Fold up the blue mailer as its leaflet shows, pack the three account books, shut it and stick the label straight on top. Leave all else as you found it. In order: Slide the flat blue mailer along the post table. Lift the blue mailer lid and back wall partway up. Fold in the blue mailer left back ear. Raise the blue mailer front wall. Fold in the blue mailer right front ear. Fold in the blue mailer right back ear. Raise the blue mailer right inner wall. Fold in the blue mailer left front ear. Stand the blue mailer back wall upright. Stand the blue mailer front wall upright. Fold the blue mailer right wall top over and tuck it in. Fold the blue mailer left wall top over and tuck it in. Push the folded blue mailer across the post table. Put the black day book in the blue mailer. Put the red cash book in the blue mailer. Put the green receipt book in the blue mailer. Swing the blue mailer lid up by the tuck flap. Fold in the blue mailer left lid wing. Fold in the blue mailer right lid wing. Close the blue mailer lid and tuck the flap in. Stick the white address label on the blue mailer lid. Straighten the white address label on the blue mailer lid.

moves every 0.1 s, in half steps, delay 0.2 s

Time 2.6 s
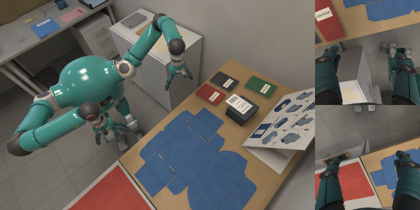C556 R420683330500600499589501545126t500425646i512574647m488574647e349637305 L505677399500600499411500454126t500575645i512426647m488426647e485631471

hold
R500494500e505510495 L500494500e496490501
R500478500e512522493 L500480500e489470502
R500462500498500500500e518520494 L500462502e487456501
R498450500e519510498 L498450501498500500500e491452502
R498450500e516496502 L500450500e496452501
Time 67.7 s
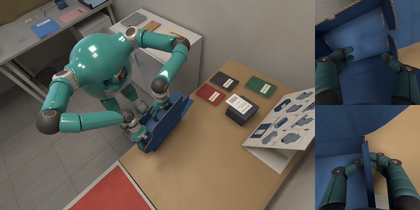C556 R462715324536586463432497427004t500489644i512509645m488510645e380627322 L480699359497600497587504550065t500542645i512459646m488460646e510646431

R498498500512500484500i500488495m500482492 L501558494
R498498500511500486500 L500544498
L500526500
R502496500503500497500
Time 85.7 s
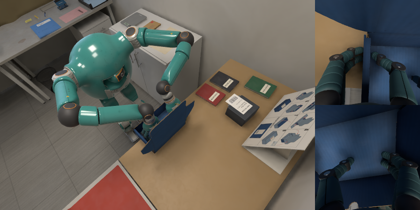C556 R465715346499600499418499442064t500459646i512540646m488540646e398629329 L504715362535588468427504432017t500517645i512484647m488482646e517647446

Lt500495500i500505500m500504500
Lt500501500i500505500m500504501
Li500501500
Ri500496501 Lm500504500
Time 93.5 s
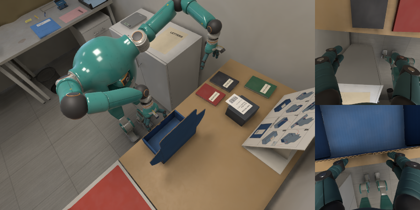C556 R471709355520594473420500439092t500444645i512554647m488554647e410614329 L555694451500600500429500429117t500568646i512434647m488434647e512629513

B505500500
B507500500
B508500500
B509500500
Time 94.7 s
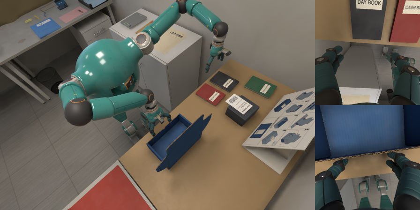C556 R478709347520594473421500439093t500444645i512554647m488554647e417614322 L562694444500600500429500429117t500568646i512434647m488434647e519629506

B506500500
B505500500
hold
hold
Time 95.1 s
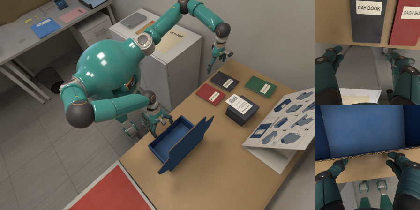C556 R480709345520594473420500439093t500444645i512554647m488554647e419614320 L564694442500600500429500429117t500568646i512434647m488434647e521629504

B501500500
B502500500
B504500500
B506500500
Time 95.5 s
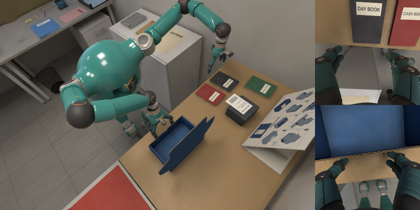C556 R480709345521594473421500439093t500444645i512554647m488554647e420614319 L564694442500600500429500429117t500568646i512434647m488434647e521629503

B507500500
B508500500
B509500500
Rt500501500 B509500500
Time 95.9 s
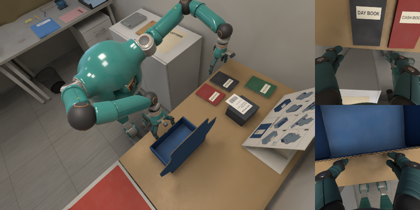C556 R482709343520594473421500439093t500444645i512554647m488554647e421614318 L566694439500600500429500429117t500568646i512434647m488434647e523629502

B510500500
B510500500
B510500500
B510500500
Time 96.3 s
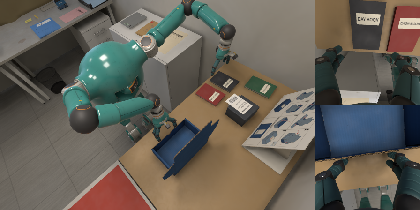C556 R485709340520594473421500439092t500445645i512554647m488554647e424614315 L569694436500600500429500429117t500568646i512434647m488434647e526629499

B509500500
B508500500
B507500500
Rt500499500 B506500500
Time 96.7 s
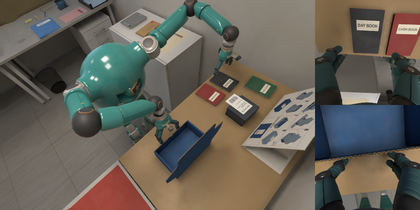C556 R488709337520594473421500439092t500445645i512554647m488554647e427614312 L572694433500600500429500429117t500568646i512434647m488434647e529629495

B504500500
B502500500
hold
B502500500
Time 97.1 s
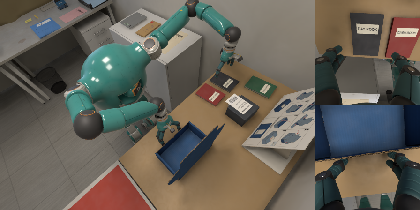C556 R490709335520594473420500439093t500444645i512554647m488554647e429614310 L574694432500600500429500429117t500568646i512434647m488434647e530629494

B504500500
B507500500
B508500500
Rt500501500 B509500500
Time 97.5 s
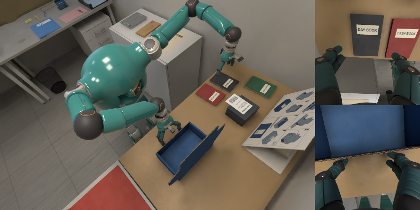C556 R490709334520594473420500439093t500444645i512554647m488554647e429614309 L574694431500600500429500429117t500568646i512434647m488434647e531629493

B508500500
B506500500
B504500500
hold
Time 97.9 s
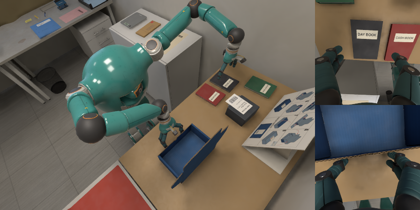C556 R493709332520594473421500439092t500445645i512554647m488554647e432614307 L577694428500600500429500429117t500568646i512434647m488434647e533629490

hold
hold
R484460506 L502500507t500503500i500497500m500497500
R470422507500502500500t500504500i500496500m500496500 L504504511
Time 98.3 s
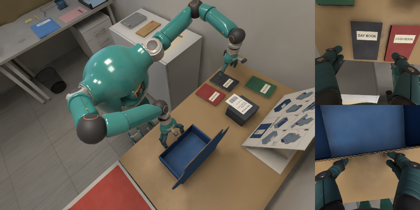C556 R493709331520594473421500439092t500445645i512554647m488554647e432614306 L577694428500600500429500429117t500568646i512434647m488434647e534629489

R461414481500500498500t500512500i500488500m500488500 L502520509
R459430449504496501500i500488500 L500538502
R460440427506494501500t500509500i500488500m500488500e400484464 L500548498500498500500
R460444417506494501500i500488500m500488500e399492468 L500548498
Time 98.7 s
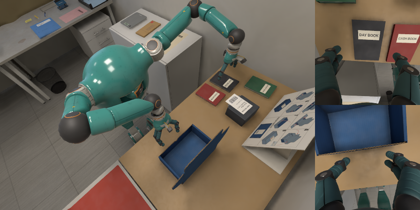C556 R487694329521594474421501439078t500452645i512548647m488547647e423607304 L578697430500600500429500429123t500571646i512431647m488430646e534629490

R458444416504494501500t500504500i500488500m500488500e400500470 L500548500
R456442416503494503500t500505500i500488500m500488500e405506475 L500548502
R457442414505494503500t500511500i500488500m500489500e413510483 L500544500
R459444414506494501500t500512500i500495500m500495500e421516487 L500538500
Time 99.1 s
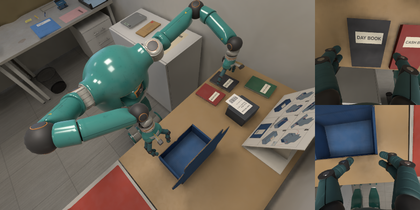C556 R478681311521595479423503436058t500459645i512534647m488533647e401605296 L578708429500600500430500429123t500571646i512431647m488430647e535630489

R460444417504494501500t500512500i500495500m500496500e432528484 L500534500
R461446421504494501500t500502499m500496499 L500532500
R475468451t500506498i500491498m500491498 L500520500
Rt500502500i500499500m500498500
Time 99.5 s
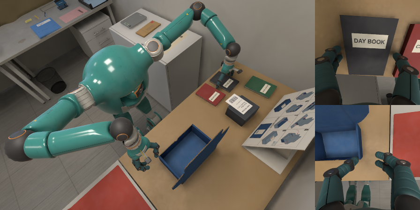C556 R469669293521596484426505433037t500472645i512525647m488525647e383609293 L578716429500600500430500429123t500571646i512431647m488430647e537632487

R502500500t500509499i500495499m500496499
Rt500500501i500503501m500504501 Lt500495500i500505500m500505500
Rt500500501 Lt500487500i500513500m500513500
Rm500503501
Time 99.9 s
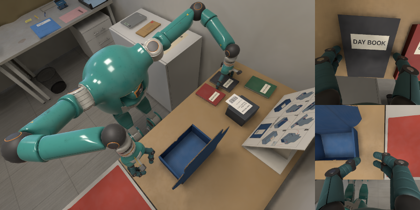C556 R466666289521597485427505432027t500477644i512521646m488520646e379611292 L578717429501600500430501429124t500571645i512430646m488430646e537632487

Lt500488501i500514501m500514501
Lt500491501i500507501m500507501
Lt500492501i500507501m500508501
Lt500492501i500507501
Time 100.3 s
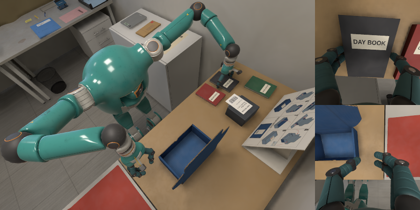C556 R466666289521597485427505432031t500475645i512523647m488524647e379611292 L578717429501600500430501429105t500562645i512440646m488440646e537632487

Lt500504500i500502501m500503501
Lt500495502i500508502m500508502
Lt500486502i500514502m500514502
Lt500477501i500519501m500519501
Lm500518501
Lt500478501i500519501m500519501
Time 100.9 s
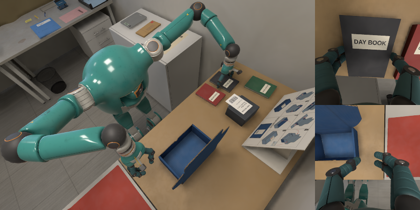C556 R466666289521597485427505432031t500475646i512523647m488524647e379611292 L578717429501600500430501429101t500560646i512442647m488442646e537632487

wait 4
R504500499
hold
hold
hold
L500458500
L498408500
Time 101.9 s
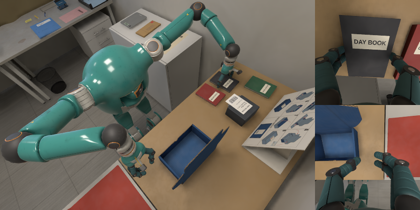C556 R467666289521597485427505432031t500475646i512523647m488524647e379611292 L578717429501600500430501429099t500559646i512443646m488443646e537632487

L493390488
L484404472500494500500
L474436444500480500500
L461466421500466502500
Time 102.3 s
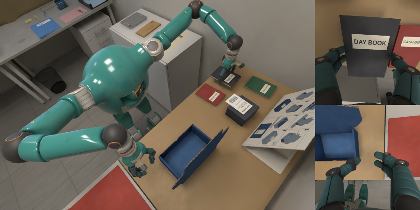C556 R467666289521597484427505432031t500475646i512523647m488524647e379611292 L577701428500600500430500429099t500560646i512443647m488443647e534630489

L453484404500458502500
L449494395500456500500
L447498393502458500500e543514422
L445500392500458500500
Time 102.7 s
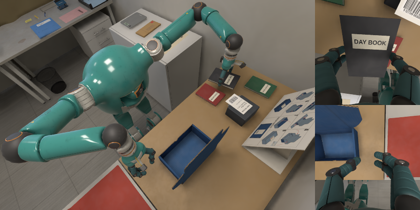C556 R467666289521597484427505432031t500475646i512523647m488524647e379611292 L569692412500600500448500415099t500560646i512443647m488443647e540631482

L446498390500456500500
L446498390500456500500
L446498389498456500500
L446500390498456500500e513504394
